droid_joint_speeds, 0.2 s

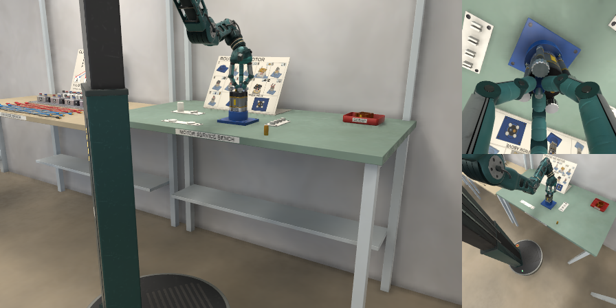R joints -47 40 61 -41 -107 -87, 464 317 1005, 0 0 -100, -55 83 0, 10, tips 0 -13 151, 11 6 151, -12 7 151. Torso joints 826. Base. Camera -228 -1204 1166, 38 89 -26, 92 -39 0

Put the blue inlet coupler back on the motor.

[0.00, 0.02, -0.06, 0.01, 0.04, 0.03, 1.00, 0.000, -0.042, 0.023, 0.062, 0.032, 0.039, -0.065, 0.033, 0.042, 0.000, 0.000, 0.000, 0.00]
